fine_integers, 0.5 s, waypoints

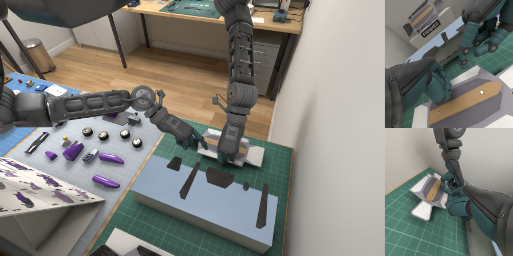R 277 -71 900, 21 -1 -98, 97 -10 21, 0, tips 33 78 94, 29 110 121, 5 40 64, -10 38 59. L 402 -59 875, 1 -3 -100, -5 100 -3, 0, tips 17 -42 104, 19 -52 106, 6 -45 62, -10 -43 56. Base. Camera 468 -461 1470, -27 62 -74, 92 38 -2
27718,-7103,90039,22107,20034,2165,0,3301,7794,9424,2886,10999,12120,539,4025,6411,-1026,3807,5895,40195,-5923,87545,-778,31341,-443,0,1724,-4171,10417,1928,-5188,10630,642,-4505,6238,-991,-4277,5591,0,0,0

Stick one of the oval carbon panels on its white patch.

27730,-7070,90075,22020,19981,2304,0,3300,7789,9420,2843,11042,12162,539,4027,6402,-1021,3752,5976,40505,-5568,88036,-792,31337,-490,373,1734,-3267,10644,1821,-6012,10771,644,-4359,7369,-985,-3961,6508,22,1,0
